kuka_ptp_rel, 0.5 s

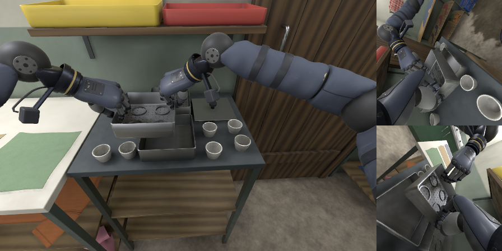R joints 100 22 -84 86 98 -56 -37, 590 45 124, 43 3 -90, -6 100 0, 0, tips 15 38 124, 22 50 126, 4 50 125, -12 50 122, -28 49 109. L joints 87 62 -66 109 103 -68 -47, 527 205 124, 42 3 -91, -6 100 0, 0, tips 15 -40 124, 20 -52 125, 1 -52 125, -12 -53 121, -27 -49 109. Torso joints 497. Base. Head 0 40. Camera 136 0 418, 77 0 -64, 0 -100 0

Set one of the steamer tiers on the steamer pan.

R: PTP_REL {A1 -0.49, A2 7.88, A3 0.06, A4 6.66, A5 1.17, A6 -0.04, A7 -1.50}
L: PTP_REL {A1 0.72, A2 -4.24, A3 -1.61, A4 4.24, A5 -5.09, A6 1.91, A7 8.83}
L: SET_thumb({thumb_x -1.0, thumb_y 0.5, thumb_z 0.9})
L: SET_index({index_x 0.3, index_y -1.0, index_z 1.1})
L: SET_middle({middle_x 0.8, middle_y -3.0, middle_z 2.8})
